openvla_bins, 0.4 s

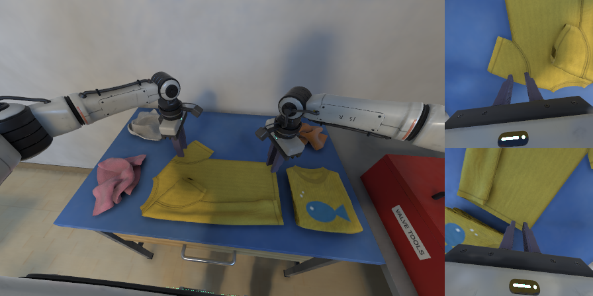R 175 63 596, 1 66 76, -32 -71 62, 21. L -153 7 646, 0 66 75, -11 74 -66, 32. Base. Head 6 49. Camera 1316, 0 -66 -75

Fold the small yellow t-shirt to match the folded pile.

132 119 137 128 162 169 47 141 108 145 129 127 127 64 128 128 128 128 128
